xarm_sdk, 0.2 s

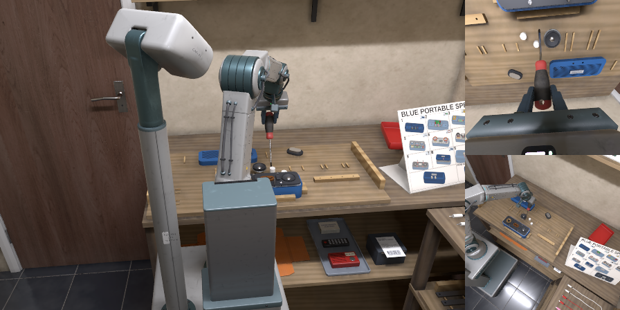R 554 -190 228, 37 0 -93, 1 100 0, 32. Base. Camera -734 58 820, 87 -7 -49, -10 -99 -2
arm.set_servo_cartesian([554.3, -190.2, 227.9, 179.8, 21.7, 179.3])
arm.set_gripper_position(248)
base.move(0.0, 0.0, 0.0)

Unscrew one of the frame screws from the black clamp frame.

arm.set_servo_cartesian([550.2, -201.5, 203.8, 179.8, 22.0, 179.0])
arm.set_gripper_position(0)
